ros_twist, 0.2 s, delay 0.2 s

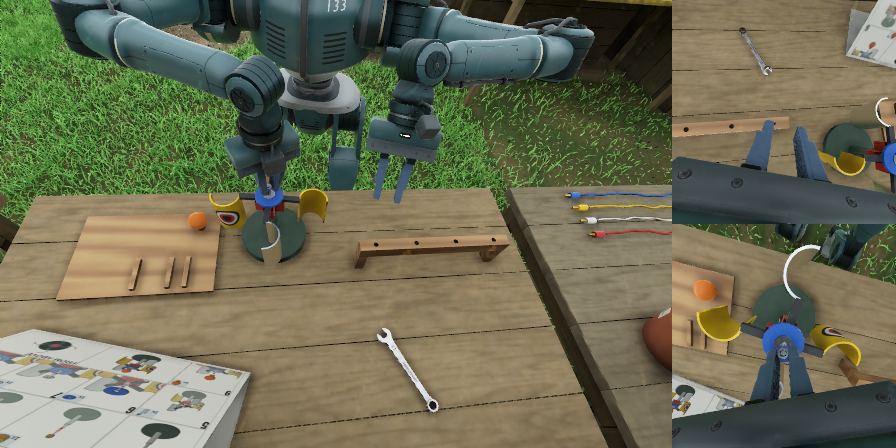R 460 -21 992, -1 0 -100, -61 79 0, 12. L 477 197 1035, 50 -4 -87, -9 -100 0, 26. Base. Camera 833 96 1462, -55 3 -84, -9 99 10

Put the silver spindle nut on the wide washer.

right_twist: {linear: {x: -0.001, y: -0.001, z: -0.024}, angular: {x: 0.00, y: 0.00, z: 0.00}}
right_gripper: {position: 0.000}
left_twist: {linear: {x: 0.000, y: 0.000, z: 0.000}, angular: {x: 0.00, y: 0.00, z: 0.00}}
left_gripper: {position: 0.026}
cmd_vel: {linear: {x: 0.000, y: 0.000}, angular: {z: 0.00}}
